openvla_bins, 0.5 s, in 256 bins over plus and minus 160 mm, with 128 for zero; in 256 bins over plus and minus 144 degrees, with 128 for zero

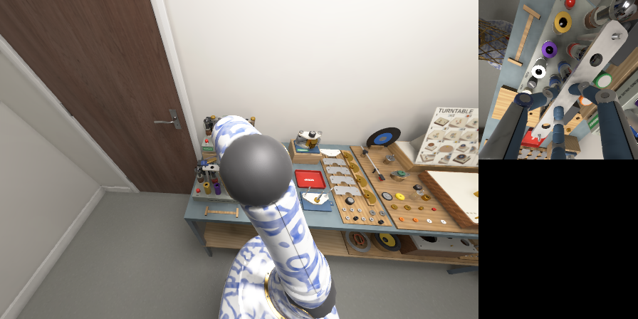R -51 51 719, 0 58 81, 8 -81 58, 25, tips 0 -9 146, 22 14 146, -22 14 146. Base. Head 3 48. Camera 1613, 0 -67 -74

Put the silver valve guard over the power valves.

128 128 128 128 128 128 79 128 116 128 134 131 128 121 132 128 128 128 128 128 128
